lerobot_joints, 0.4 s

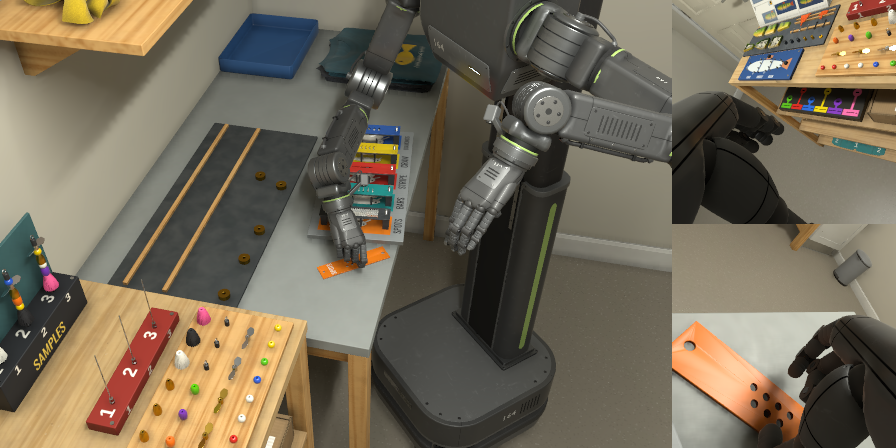R joints 15 14 -46 88 46 -61 -46, 381 33 834, 0 0 -100, 11 99 0, 25, tips 13 13 91, 13 66 92, 5 37 60, -8 34 54, -18 33 49. L joints 117 104 -102 136 -109 77 -137, 381 390 1206, 0 0 -100, -99 -17 0, 81, tips 13 10 103, 18 -89 104, 3 -90 105, -11 -90 102, -24 -88 86. Torso joints 874. Base. Camera 958 1016 1963, -35 -65 -67, -87 49 -2
{"right_j1.pos": 14.6, "right_j2.pos": 13.6, "right_j3.pos": -46.4, "right_j4.pos": 88.0, "right_j5.pos": 46.0, "right_j6.pos": -61.0, "right_j7.pos": -46.5, "right_grip.pos": 31, "right_thumb_x.pos": 12.9, "right_thumb_y.pos": 13.3, "right_thumb_z.pos": 91.0, "right_index_x.pos": 13.1, "right_index_y.pos": 65.6, "right_index_z.pos": 92.0, "right_middle_x.pos": 5.1, "right_middle_y.pos": 36.7, "right_middle_z.pos": 60.2, "right_ring_x.pos": -8.2, "right_ring_y.pos": 33.6, "right_ring_z.pos": 53.8, "right_little_x.pos": -17.7, "right_little_y.pos": 32.7, "right_little_z.pos": 48.6, "left_j1.pos": 116.9, "left_j2.pos": 104.0, "left_j3.pos": -101.6, "left_j4.pos": 136.0, "left_j5.pos": -109.0, "left_j6.pos": 77.2, "left_j7.pos": -137.1, "left_grip.pos": 100, "left_thumb_x.pos": 12.7, "left_thumb_y.pos": 10.4, "left_thumb_z.pos": 103.3, "left_index_x.pos": 17.7, "left_index_y.pos": -89.0, "left_index_z.pos": 104.3, "left_middle_x.pos": 3.3, "left_middle_y.pos": -89.5, "left_middle_z.pos": 105.2, "left_ring_x.pos": -10.5, "left_ring_y.pos": -90.1, "left_ring_z.pos": 102.1, "left_little_x.pos": -23.7, "left_little_y.pos": -87.9, "left_little_z.pos": 85.7, "t1.pos": 873.6, "forward.pos": 0.0, "left.pos": 0.0, "turn_left.pos": 0.0}

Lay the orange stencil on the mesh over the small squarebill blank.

{"right_j1.pos": 14.5, "right_j2.pos": 13.1, "right_j3.pos": -46.7, "right_j4.pos": 85.1, "right_j5.pos": 46.4, "right_j6.pos": -58.9, "right_j7.pos": -48.5, "right_grip.pos": 37, "right_thumb_x.pos": 12.7, "right_thumb_y.pos": 9.3, "right_thumb_z.pos": 90.5, "right_index_x.pos": 12.8, "right_index_y.pos": 68.9, "right_index_z.pos": 90.9, "right_middle_x.pos": 5.1, "right_middle_y.pos": 36.6, "right_middle_z.pos": 62.6, "right_ring_x.pos": -8.2, "right_ring_y.pos": 33.6, "right_ring_z.pos": 55.8, "right_little_x.pos": -17.6, "right_little_y.pos": 32.7, "right_little_z.pos": 50.4, "left_j1.pos": 116.9, "left_j2.pos": 104.0, "left_j3.pos": -101.6, "left_j4.pos": 136.1, "left_j5.pos": -109.0, "left_j6.pos": 77.2, "left_j7.pos": -137.1, "left_grip.pos": 100, "left_thumb_x.pos": 12.7, "left_thumb_y.pos": 10.4, "left_thumb_z.pos": 103.3, "left_index_x.pos": 17.7, "left_index_y.pos": -89.0, "left_index_z.pos": 104.3, "left_middle_x.pos": 3.3, "left_middle_y.pos": -89.5, "left_middle_z.pos": 105.2, "left_ring_x.pos": -10.5, "left_ring_y.pos": -90.1, "left_ring_z.pos": 102.1, "left_little_x.pos": -23.7, "left_little_y.pos": -87.9, "left_little_z.pos": 85.7, "t1.pos": 873.6, "forward.pos": 0.1, "left.pos": 0.3, "turn_left.pos": 0.0}
